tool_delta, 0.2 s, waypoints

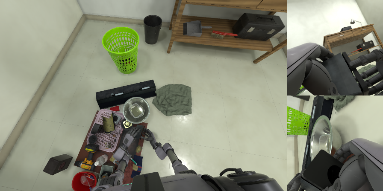R -4 949 -3, -94 -4 35, 24 63 73, 72, tips 16 4 125, 24 90 125, 5 90 125, -15 90 122, -36 84 109. L -55 933 -2, 59 59 55, -20 77 -61, 91, tips 14 9 123, 25 -99 125, 5 -95 126, -15 -92 122, -36 -86 110. Base. Head -9 69. Camera 1104, 0 93 36, 100 0 0

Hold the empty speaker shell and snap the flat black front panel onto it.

R500500503500500500485t503541493i499476498m500487498r499494500l500500500 L500500500500500500485t503458502i500523503m500525496r499504500l499498499 B500500500 E500500
